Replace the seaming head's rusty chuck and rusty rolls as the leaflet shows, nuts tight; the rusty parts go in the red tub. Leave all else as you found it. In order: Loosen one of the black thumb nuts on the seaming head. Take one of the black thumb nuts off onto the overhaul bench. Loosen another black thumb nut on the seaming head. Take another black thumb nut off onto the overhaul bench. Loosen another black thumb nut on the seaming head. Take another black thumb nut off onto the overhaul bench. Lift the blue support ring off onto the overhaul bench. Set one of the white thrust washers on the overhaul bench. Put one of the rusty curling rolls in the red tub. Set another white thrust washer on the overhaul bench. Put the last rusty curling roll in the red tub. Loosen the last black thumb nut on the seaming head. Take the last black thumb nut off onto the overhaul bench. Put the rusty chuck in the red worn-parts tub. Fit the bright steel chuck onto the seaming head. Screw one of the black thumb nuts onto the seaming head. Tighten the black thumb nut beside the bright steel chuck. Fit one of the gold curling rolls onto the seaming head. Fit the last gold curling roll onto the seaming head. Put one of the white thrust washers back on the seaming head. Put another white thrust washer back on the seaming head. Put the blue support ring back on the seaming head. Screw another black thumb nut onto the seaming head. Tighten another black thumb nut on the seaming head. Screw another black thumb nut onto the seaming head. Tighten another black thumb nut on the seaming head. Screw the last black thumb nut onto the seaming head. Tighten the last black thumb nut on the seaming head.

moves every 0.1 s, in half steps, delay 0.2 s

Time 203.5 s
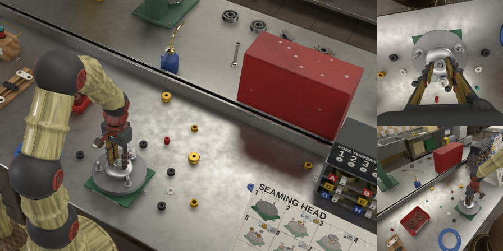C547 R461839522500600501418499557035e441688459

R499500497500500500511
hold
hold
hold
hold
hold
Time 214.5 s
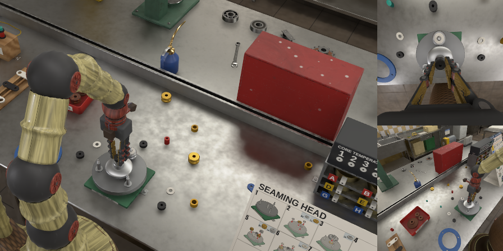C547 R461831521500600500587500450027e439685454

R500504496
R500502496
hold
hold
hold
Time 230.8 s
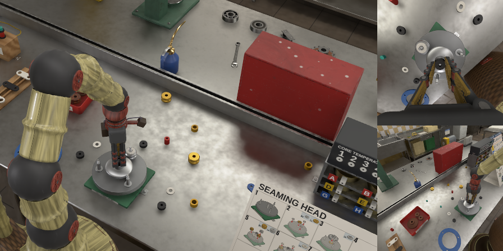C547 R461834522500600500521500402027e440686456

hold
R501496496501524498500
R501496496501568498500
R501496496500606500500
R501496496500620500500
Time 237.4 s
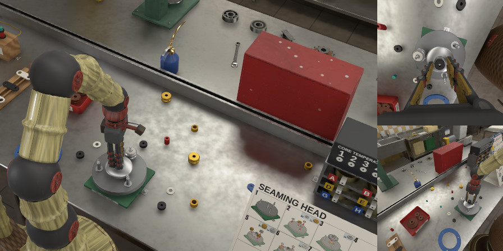C547 R461834521500600500479500402038e440686456

hold
hold
hold
hold
hold
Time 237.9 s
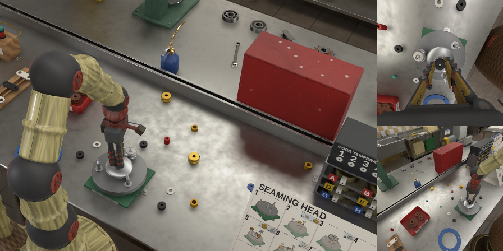C547 R461834522500600500480500402028e440686456

R500496496500500500491
hold
R500496496500508500500
R500496496500548500500
R500496496500590500500
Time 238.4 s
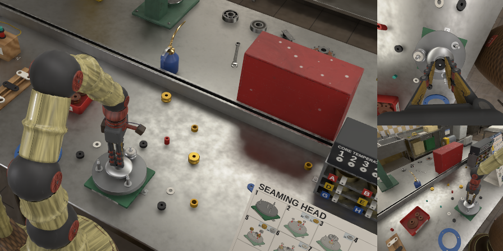C547 R461834522500600500480500402028e440686456

R500496496500616500500
R500496496500622500500
R500496496500622500500
R500496496500622500500
R500496496500622500500
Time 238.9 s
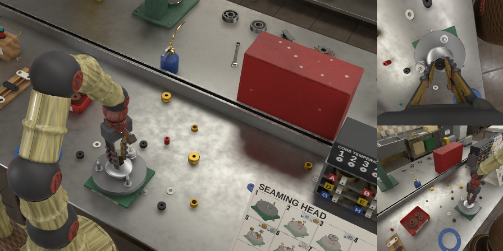C547 R461834522500600500414500448027e440686456

R500496496500622500500
R500496496500622500500
R500496496500622500500
R500496496499622502500
R500496496499622502500
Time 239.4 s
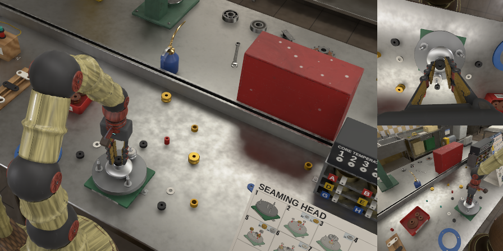C547 R461834522500600501412500548027e439686455

R500496496497622501500
R500496496498622499500
R500496496498622499500
R500496496500622500500
R500496496499624502500
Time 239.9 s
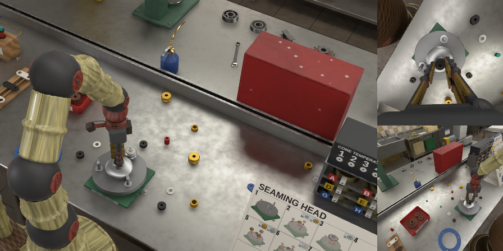C547 R461834522500600501497499600027e440686456

R499496497499626502500
R501496496500624500500
R503496493498624499500
R500496494498626499500
R500496496498618499500
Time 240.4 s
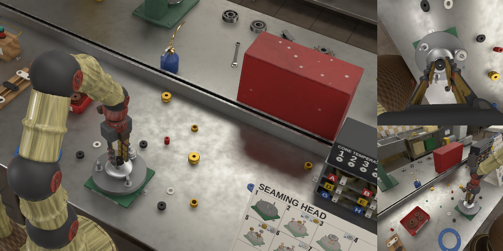C547 R461834522500600501584500554029e440686455

R500492494500578500500
R499490491500536500500
R498488493
hold
hold
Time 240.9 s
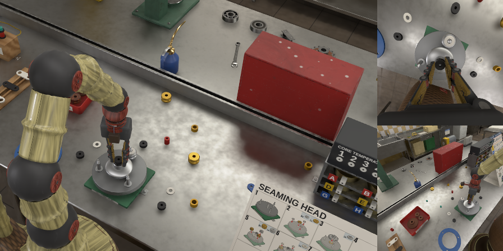C547 R461834522500600501600500491028e439686455

R500488496500500500530
hold
hold
hold
hold
hold
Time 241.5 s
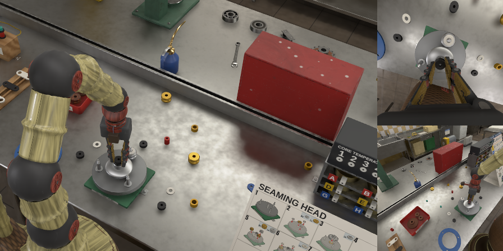C547 R461834522500600500599500489027e439686455

hold
R502500501
hold
hold
R499484497500496500500
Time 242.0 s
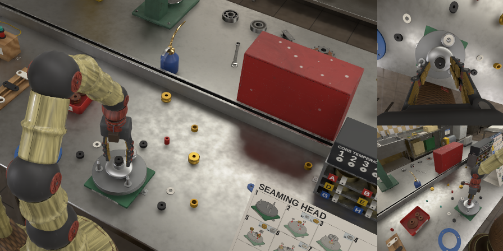C547 R461833521500600500599500489058e439686455

R501464498500490500500
R510454519500474500500
R523462552500452500500
R533480584500436500500
R539492602500430500500
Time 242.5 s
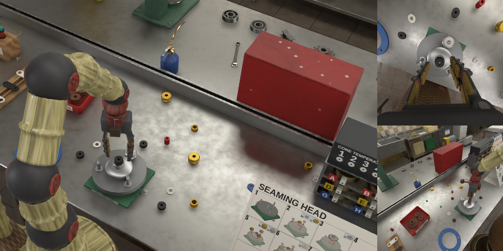C547 R463826526500600500600500507058e439685454

R541498604500430500500
R541496602502430501500
R542496600502430501500
R542496600503432499500
R541496602503432499500
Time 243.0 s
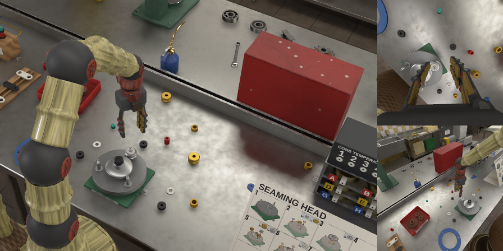C547 R472825552499600499578501563058e446692474

R541498602503430499500
R543496603504430500500
R541496602504432500500
R541496602503432499500
R541496602503430499500
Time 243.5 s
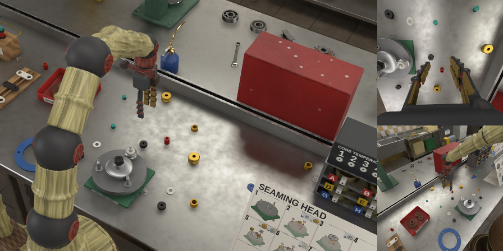C547 R481825576500600500534501594058e451701489

R541498602503430499500
R541498602502430501500
R542498600502432501500
R540498600504432500500
R538514590504428500500
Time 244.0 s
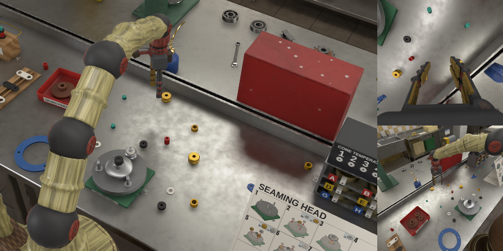C547 R492825606499600499469501595058e459724512

R531542574503420499500
R521570549503422499500
R510578523503434499500
R503564503504454500500
R498544493503476499500
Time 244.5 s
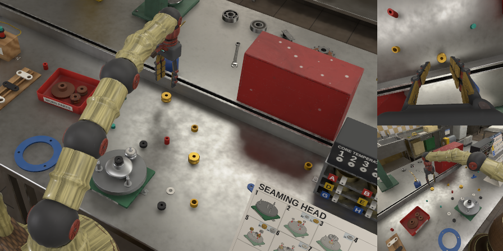C547 R499835623499600499422500562058e464747524

R498526493503492499500
hold
hold
hold
hold
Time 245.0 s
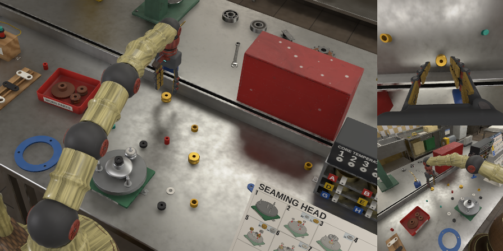C547 R499844623500600500413500549058e464753526

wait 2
R498496495
R498494493
hold
R498494493
hold
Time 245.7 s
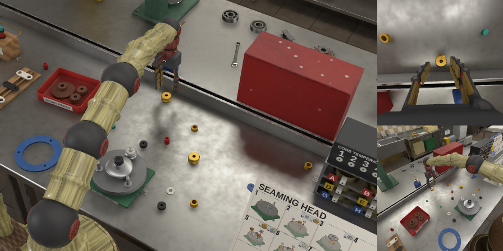C547 R499844623500600500413500549058e464752525

hold
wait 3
R499512502
R500530506
R498542506
R499538504
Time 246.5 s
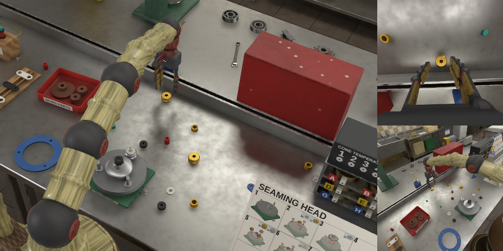C547 R499846624500600500413500549058e464755526

R499530497
R500528494
R500524494
R500522496
R500512496
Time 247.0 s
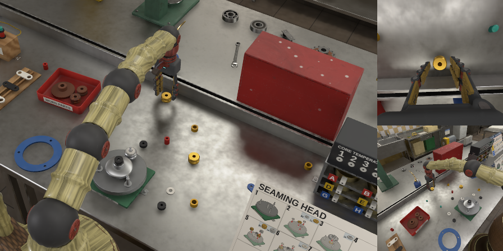C547 R499855625500600500413500549058e465760528

R498502495
hold
hold
hold
R500498496500500500474
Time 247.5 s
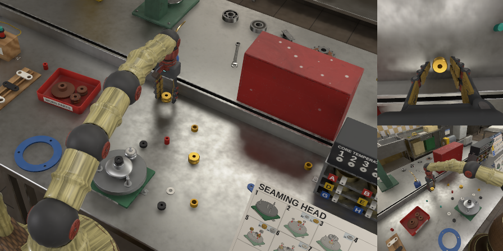C547 R498858625500600500413500549058e465762528

hold
hold
hold
hold
hold
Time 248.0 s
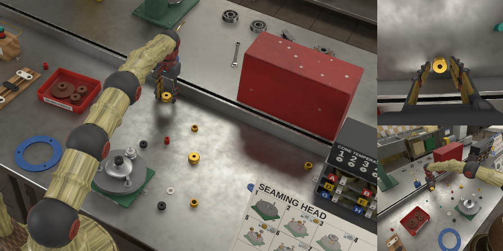C547 R499859625500600500413500549050e465763528

hold
hold
hold
hold
hold
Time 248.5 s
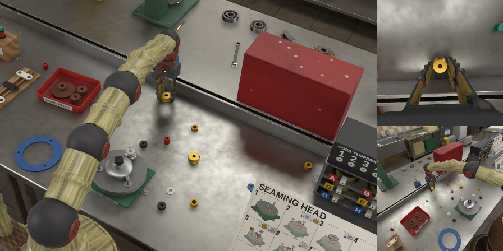C547 R499859625500600500413500549040e465763528

hold
R500472494502496501500
R500446496502490501500
R500412496503478499500
R498394493500466500500
R497382492500456500500
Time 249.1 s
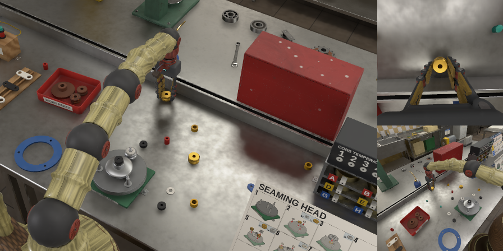C547 R499853625500600501411499545040e464757527

R494382487498452499500
R483404466498450499500
R473426444500450500500
R460452422500452500500
R449470407500452500500
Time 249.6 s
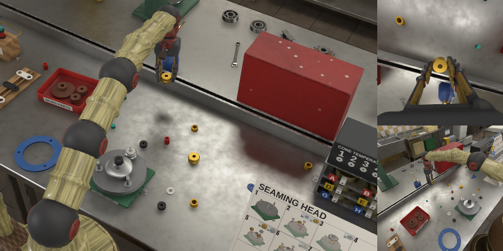C547 R497829623500600500401500512040e463744523

R442490396498454499500
R442494396497454501500
R444494396497454501500
R443494398497454501500
R444494396499454502500
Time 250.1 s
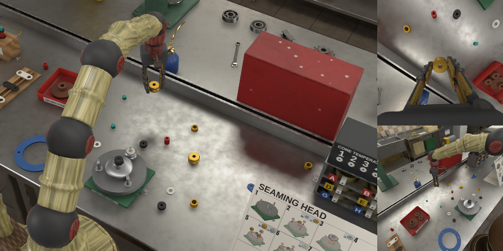C547 R485824600501600501404501471040e455716506

R444494396499454502500
R445494394497454501500
R442494396498454499500
R442494396498454499500
R442494396497454501500
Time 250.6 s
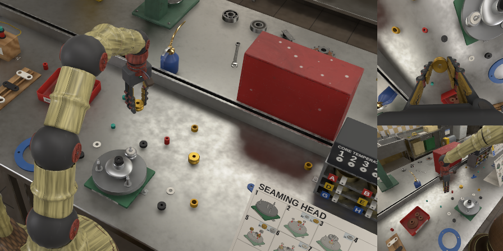C547 R472824575500600501423501436040e447700488

R444494396497454501500
R443494398497454501500
R444496396497456501500
R444494396499456502500
R445494399499454502500
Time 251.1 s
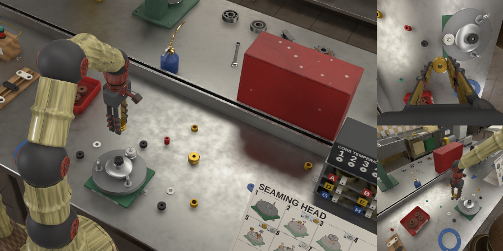C547 R457824547500600501458501409040e438688465

R447494400500456500500
R455502418498460499500
R469514443497468501500
R483522472497480501500
R495522490
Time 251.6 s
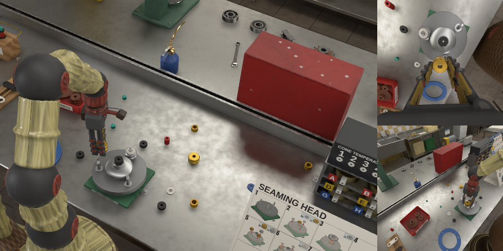C547 R445824525501600501491501400040e433683449

R501514498
hold
hold
hold
hold
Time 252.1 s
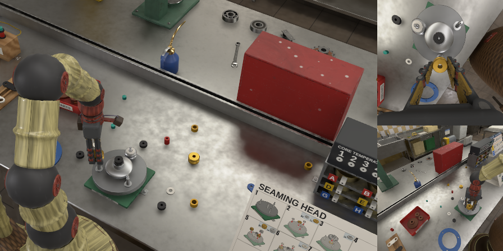C547 R443829522500600500500500400040e433684450

hold
hold
R501496498
R500498500
hold
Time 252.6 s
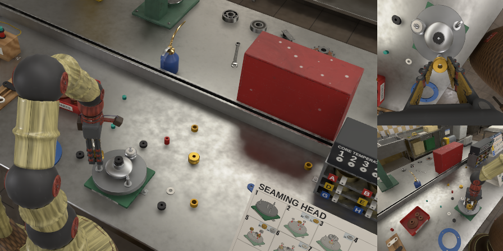C547 R443829522500600500500500400040e433684450

hold
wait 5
R501496496
R502498494
R502500494
R502504494
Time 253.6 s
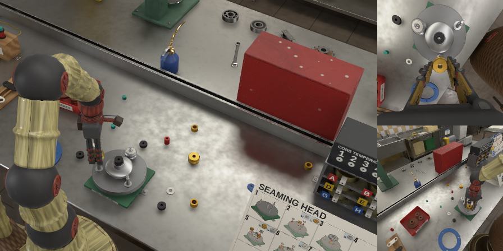C547 R443830522500600500500500400040e433685451

R501512496
R501520498
R501522498
R499518497
R500512496
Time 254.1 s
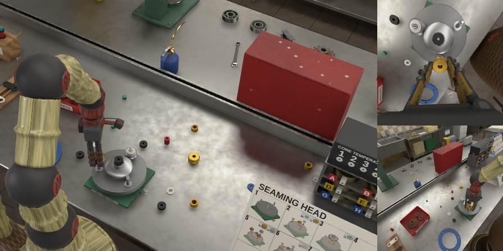C547 R444834522500600500500500400040e434686454

R500508496
hold
R501500498
hold
hold
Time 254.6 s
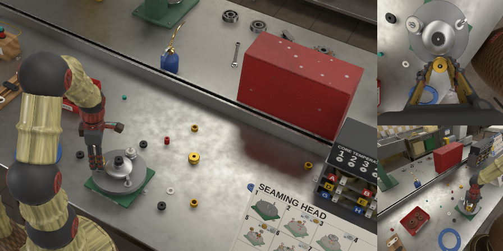C547 R444837521500600500500500400040e434687456

R501510498
R501522498
R500530496
R501528496
R504516495
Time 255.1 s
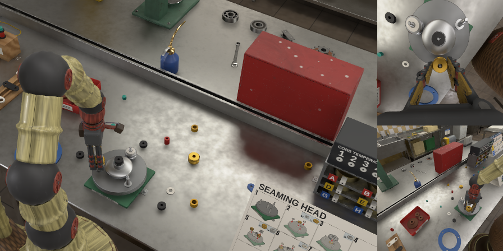C547 R443838522500600500500500400040e434688457

R504512495
R504506495
hold
hold
hold
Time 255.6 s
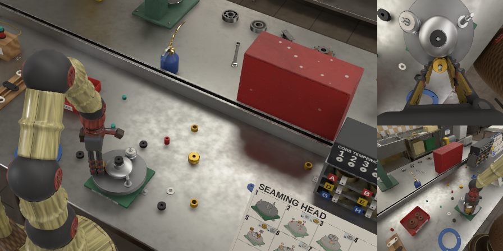C547 R443844522500600500500500400040e435690461

R501498496500498500517
hold
hold
hold
R501496496
hold
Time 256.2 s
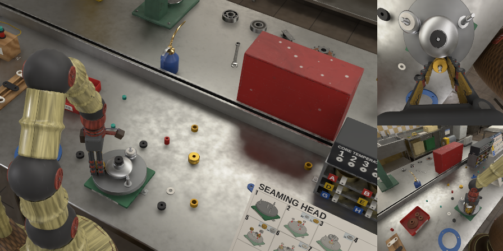C547 R444844521500600500501500400047e435690461

hold
hold
R501486498
R501466498
R501448498
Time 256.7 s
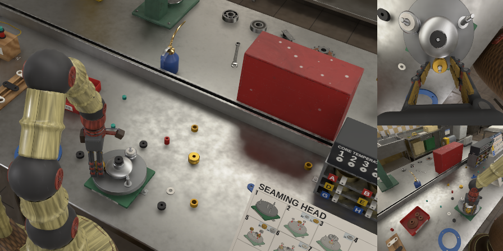C547 R444844521500600500501500400057e435690461

R500440496
R503436497500508500500
R512434503500522500500
R538444508500540500500
R571466517500554500500
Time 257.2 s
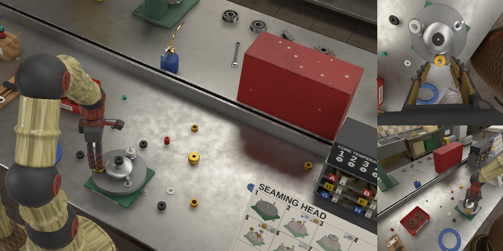C547 R445829522500600501494501400057e434684450

R596486523497562501500
R607496527497562501500
R609498528500562500500
R606498525501562498500
R605498522499564497500
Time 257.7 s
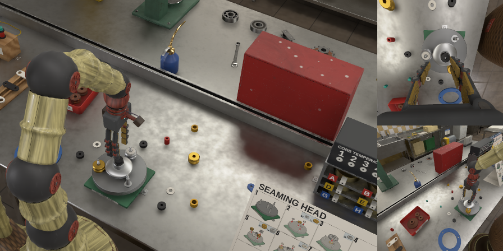C547 R467825528499600500447499415057e441686456

R606498525499562497500
R607498527499562497500
R609498528501562496500
R608500525501562496500
R608498525501562498500
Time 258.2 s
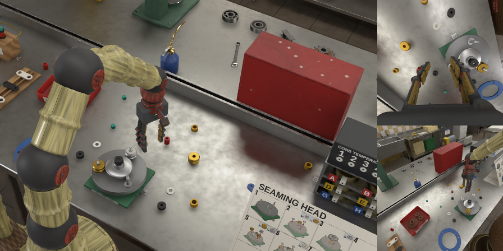C547 R490825535499600500413499450057e450689463

R606500525499564497500
R607502527499564497500
R596520523501568498500
R579550518501574498500
R548572508501570498500
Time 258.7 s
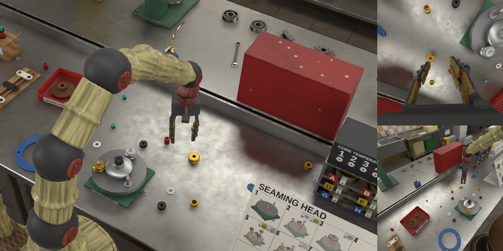C547 R520826544499600500400499509057e467698474

R520576504501556498500
R503560499501538496500
R496544494501518498500
R498524495501506498500
hold
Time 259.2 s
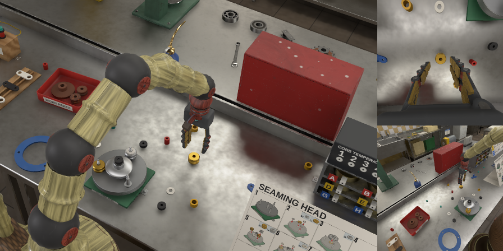C547 R526843545500600500413500550057e475707481

R501502498
hold
hold
hold
hold
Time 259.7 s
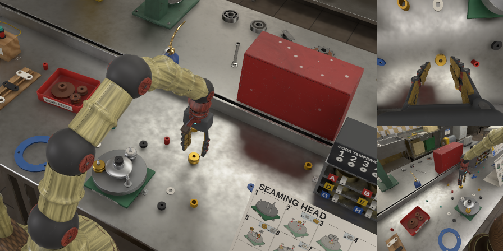C547 R526845545500600500413500550057e475708482

hold
hold
hold
R500496496
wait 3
R500512500
R499528504
R499538504
R499534502
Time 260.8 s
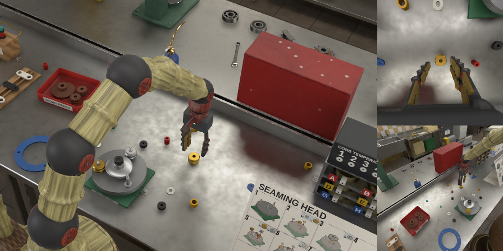C547 R526847546500600500413500550057e476710483

R499530497
R500526496
R500524496
R499522497
R499514497
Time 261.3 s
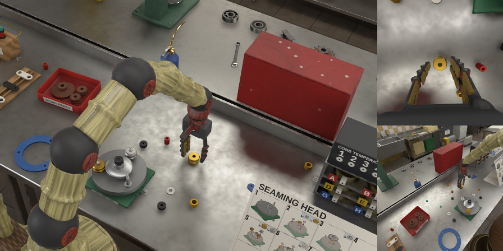C547 R526856546500600500413500550057e478714486

hold
hold
hold
R501496496500500500475
hold
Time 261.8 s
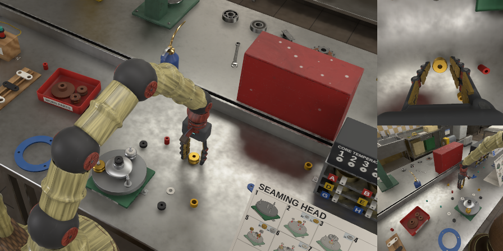C547 R526858546500600500413500550057e478716487

hold
R499498497
hold
hold
hold
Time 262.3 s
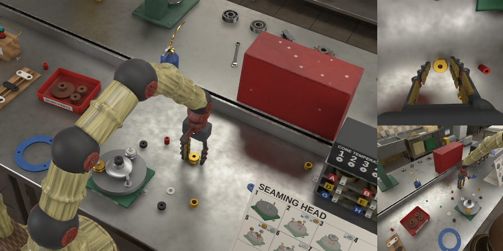C547 R526858546500600500413500550049e479716487

hold
hold
hold
hold
hold
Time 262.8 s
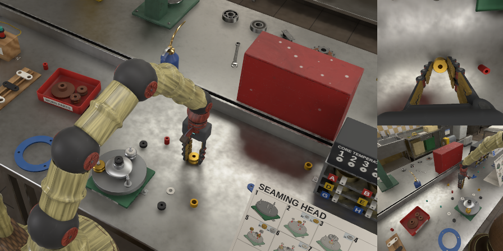C547 R526858546500600500413500550041e479716487

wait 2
R499474497500504500500
R499450497500512500500
R503416499502532501500
R501396498502550501500
R501382498500564500500
